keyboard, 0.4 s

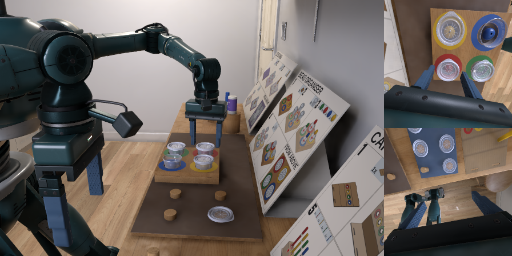R -155 261 406, 1 100 1, -7 1 -100, 110. L 38 362 915, -1 100 -1, -96 -1 26, 63. Base. Camera 1240, 0 33 94, 100 0 0

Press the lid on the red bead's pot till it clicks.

L> r3 x22
